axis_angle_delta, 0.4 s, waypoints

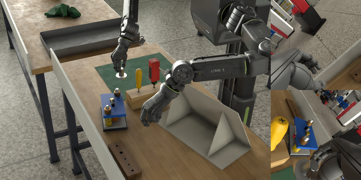R 471 -131 160, 2 2 -100, 76 64 3, 19, tips 13 22 104, 20 54 105, 6 53 105, -8 35 47, -19 35 43. L 525 448 296, 0 0 -100, -100 -10 0, 24, tips 13 -21 105, 20 -58 106, 5 -58 105, -9 -34 55, -19 -34 49. Base. Camera 873 1370 1093, -25 -79 -56, -95 31 -1

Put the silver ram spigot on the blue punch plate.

right position: 8.0 13.4 3.5; rotation: 0.01 -0.04 -1.00 3.8; gripper: 0.4; thumb: 0.1 1.0 -0.3; index: -0.1 -0.6 -0.2; middle: 0.0 -0.4 -0.2; ring: 0.0 0.0 0.0; little: 0.0 0.0 0.0
left position: 0.0 0.1 0.0; rotation: -0.31 -0.67 -0.67 0.1; gripper: 2.4; thumb: -0.1 0.0 0.0; index: 0.0 0.0 0.0; ring: 0.0 0.0 0.0; little: 0.0 0.0 0.0
base: 0.0 0.0 0.0
